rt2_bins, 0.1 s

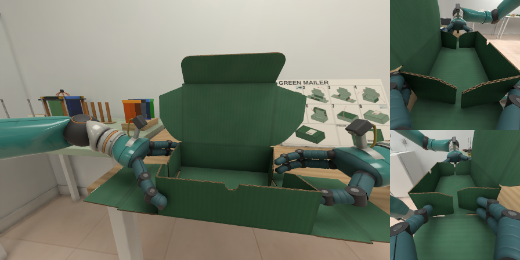R 438 -160 824, 0 94 -35, 100 0 -2, 83, tips 0 -51 146, 12 49 147, -12 49 147. L 448 78 820, 2 -93 -36, -100 0 -4, 126, tips 0 95 132, 12 -85 139, -12 -82 142. Base. Head 7 16. Camera 192 11 986, 96 12 -27, 12 -99 0

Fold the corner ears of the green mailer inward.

0 126 117 131 127 125 129 86 128 128 128 128 128 128 128 128 128 128 128 128 128 128 128 0 128 128 128 128 128 128 128 128 128 128 128 128 128 128
